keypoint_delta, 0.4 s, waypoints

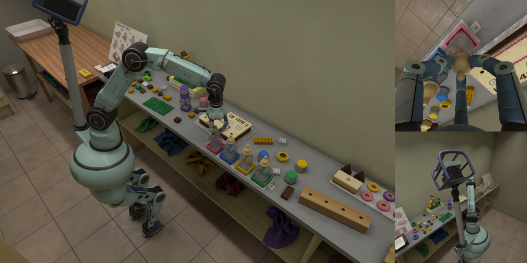R 49 861 964, 0 100 0, 50 0 87, 29, tips 0 -23 146, 20 11 147, -18 10 147. Base. Camera 1001, -3 67 74, 100 5 0

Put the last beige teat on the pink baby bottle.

R500499500481500469519500531t500480500i517510500m482511500 B500500500
